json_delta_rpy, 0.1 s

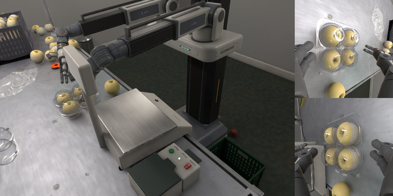R 796 -89 132, 37 65 -66, 1 -71 -70, 102, tips 0 -60 146, 12 59 146, -12 59 146. L 797 121 176, 37 -62 -69, -1 -75 67, 113, tips 0 66 145, 12 -64 147, -12 -64 147. Camera 962 968 681, -42 -68 -60, -81 58 -8

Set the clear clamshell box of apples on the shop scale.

{"right": {"position": {"x": 0.1, "y": 4.8, "z": -11.2}, "rotation": {"roll": 1.2, "pitch": -0.1, "yaw": 0.2}, "grip": 0.76, "thumb": {"thumb_x": 0.0, "thumb_y": 1.1, "thumb_z": 0.0}, "index": {"index_x": 0.0, "index_y": -1.7, "index_z": 0.0}, "middle": {"middle_x": 0.0, "middle_y": -1.7, "middle_z": 0.0}}}
